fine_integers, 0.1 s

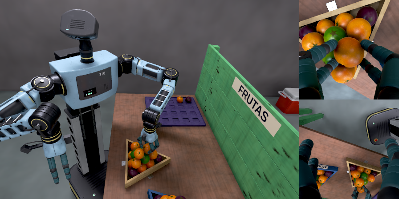R 402 -317 324, 0 0 -100, -96 29 0, 112, tips 19 -66 131, 19 66 131, -19 66 131, -19 -66 131. L 451 90 143, 0 0 -100, 100 8 0, 35, tips 19 25 131, 19 -26 131, -19 -26 131, -19 26 131. Base. Camera 891 -398 928, -56 59 -58, 68 73 8
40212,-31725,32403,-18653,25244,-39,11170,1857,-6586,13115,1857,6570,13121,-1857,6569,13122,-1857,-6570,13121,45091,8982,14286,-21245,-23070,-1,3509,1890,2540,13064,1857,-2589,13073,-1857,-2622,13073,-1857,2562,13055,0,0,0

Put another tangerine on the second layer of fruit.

40212,-31756,32387,-18658,25252,-46,11170,1857,-6583,13117,1857,6567,13123,-1857,6567,13123,-1857,-6567,13123,45055,8969,13768,-21272,-23102,-6,2044,1877,1996,12941,1857,-1648,12838,-1857,-1694,12816,-1857,1728,12815,-10,-3,-1
